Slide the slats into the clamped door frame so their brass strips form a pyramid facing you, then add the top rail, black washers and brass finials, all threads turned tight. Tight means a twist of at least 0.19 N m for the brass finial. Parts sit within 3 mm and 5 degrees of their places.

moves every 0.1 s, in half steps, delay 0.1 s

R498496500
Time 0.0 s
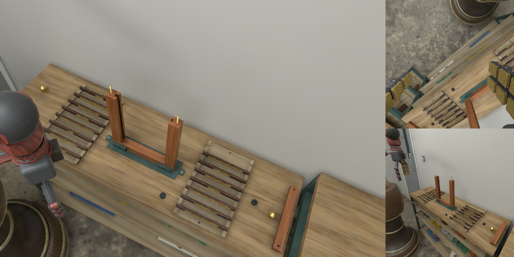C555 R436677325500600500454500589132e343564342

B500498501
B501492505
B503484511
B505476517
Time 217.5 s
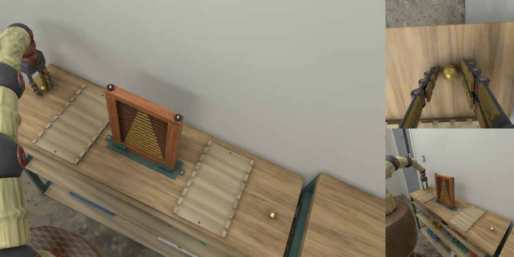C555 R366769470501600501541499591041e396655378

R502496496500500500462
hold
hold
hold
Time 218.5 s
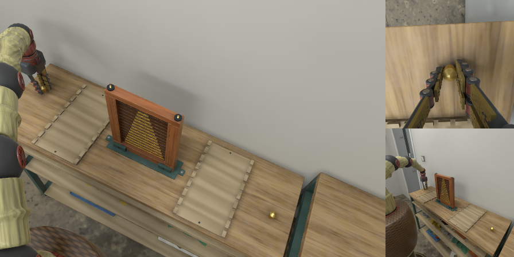C555 R367769470501600500541499591024e396655378

R502470496
R506446494500498502500
R519432487500488502500
R531434478500478500500
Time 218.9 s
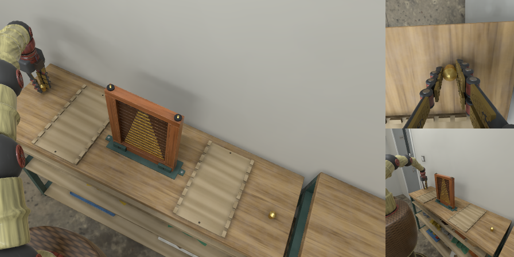C555 R367764470500600501541499591024e397651377

R544434470500468500500
R550432466500462500500
R556430463498460500500
R556430463498460498500
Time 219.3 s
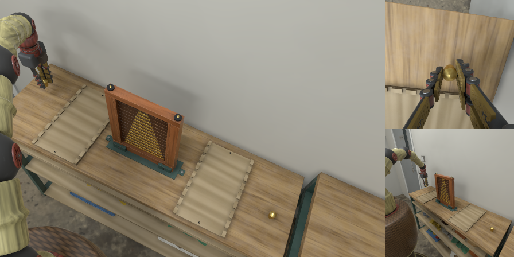C555 R375752465500600501521499598024e401634373

R556430463498460498500
R556432463498460498500
R558432463498460500500
R558430463498460500500
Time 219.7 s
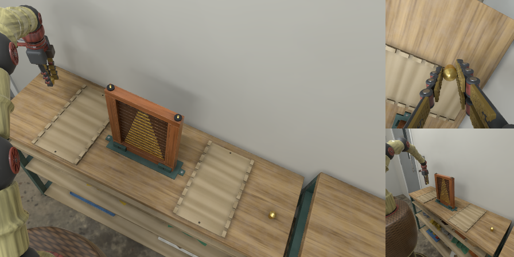C555 R386738458500600501493499600024e408618366

R556430463500460500500
R556430463500460498500
R556432463498460498500
R556432465498460498500
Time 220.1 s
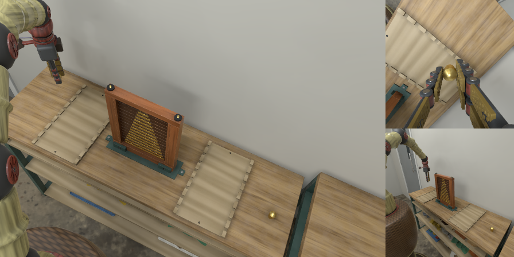C555 R397725451500600502466498594024e414605358

R556432465498458500500
R556430463498458500500
R558430463498460500500
R558430465500460498500
